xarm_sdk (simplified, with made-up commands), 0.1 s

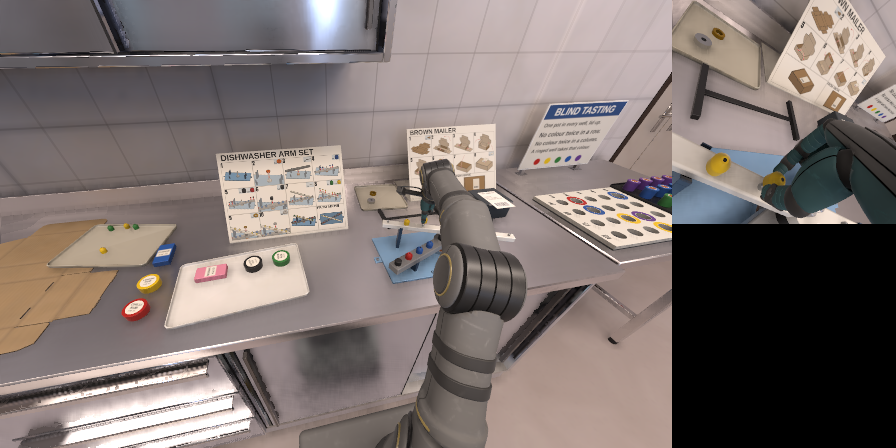R 566 -247 122, -3 1 -100, 76 -65 -3, 5, tips 13 27 104, 13 51 105, 6 38 52. Base. Camera 25 141 564, 78 -16 -61, -20 -98 0
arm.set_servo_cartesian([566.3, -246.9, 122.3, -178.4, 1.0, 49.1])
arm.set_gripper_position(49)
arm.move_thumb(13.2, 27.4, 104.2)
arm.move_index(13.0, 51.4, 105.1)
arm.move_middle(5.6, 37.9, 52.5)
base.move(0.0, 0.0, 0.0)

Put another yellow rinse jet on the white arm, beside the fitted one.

arm.set_servo_cartesian([566.3, -245.7, 110.0, -177.9, 1.2, 49.1])
arm.set_gripper_position(0)
arm.move_thumb(13.9, 38.2, 101.0)
arm.move_index(15.1, 40.3, 101.0)
arm.move_middle(5.5, 38.0, 52.4)
